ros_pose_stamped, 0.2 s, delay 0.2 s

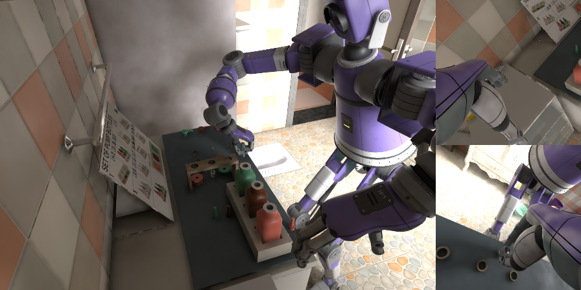R 332 -213 852, 0 0 -100, -95 30 0, 4, tips 15 32 124, 16 58 125, 7 44 72, -10 41 64. L 492 393 1123, 0 0 -100, -89 46 0, 96, tips 15 12 123, 21 -106 124, 4 -106 125, -13 -107 122. Base. Camera 744 548 1497, -30 -76 -57, -92 40 -5
right_pose: {position: {x: 0.3318, y: -0.2128, z: 0.8525}, orientation: {x: 0.593, y: -0.805, z: 0.000, w: 0.001}}
right_gripper: {position: 0.0039}
right_thumb: {thumb_x: 0.0150, thumb_y: 0.0322, thumb_z: 0.1241}
right_index: {index_x: 0.0158, index_y: 0.0584, index_z: 0.1251}
right_middle: {middle_x: 0.0067, middle_y: 0.0438, middle_z: 0.0718}
right_ring: {ring_x: -0.0100, ring_y: 0.0405, ring_z: 0.0636}
left_pose: {position: {x: 0.4918, y: 0.3934, z: 1.1235}, orientation: {x: 0.519, y: -0.855, z: -0.002, w: 0.000}}
left_gripper: {position: 0.0960}
left_thumb: {thumb_x: 0.0150, thumb_y: 0.0120, thumb_z: 0.1231}
left_index: {index_x: 0.0211, index_y: -0.1057, index_z: 0.1242}
left_middle: {middle_x: 0.0040, middle_y: -0.1062, middle_z: 0.1253}
left_ring: {ring_x: -0.0125, ring_y: -0.1069, ring_z: 0.1215}
base: {forward: 0.0000, left: 0.0000, turn_left: 0.000}

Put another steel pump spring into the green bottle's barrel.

right_pose: {position: {x: 0.3346, y: -0.2065, z: 0.8744}, orientation: {x: 0.581, y: -0.814, z: 0.003, w: 0.000}}
right_gripper: {position: 0.0000}
right_thumb: {thumb_x: 0.0160, thumb_y: 0.0442, thumb_z: 0.1207}
right_index: {index_x: 0.0178, index_y: 0.0475, index_z: 0.1217}
right_middle: {middle_x: 0.0067, middle_y: 0.0440, middle_z: 0.0671}
right_ring: {ring_x: -0.0100, ring_y: 0.0410, ring_z: 0.0593}
base: {forward: -0.0002, left: -0.0001, turn_left: 0.000}
